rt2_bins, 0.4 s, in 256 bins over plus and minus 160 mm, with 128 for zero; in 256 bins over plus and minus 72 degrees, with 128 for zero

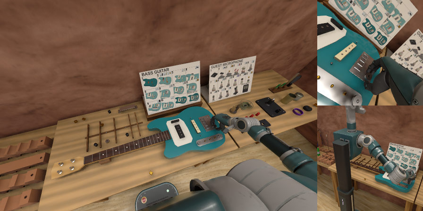R 354 -484 77, 0 0 -100, 100 6 0, 25, tips 15 26 124, 24 67 125, 6 67 125, -10 40 61, -21 39 56. Base. Head -17 53. Camera 122 -29 771, 58 -18 -80, -30 -95 0

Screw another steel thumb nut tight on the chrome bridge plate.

0 129 128 127 127 128 184 189 128 128 128 128 128 128 128 128 128 128 129 130 128 128 128 128 128 128 128 128
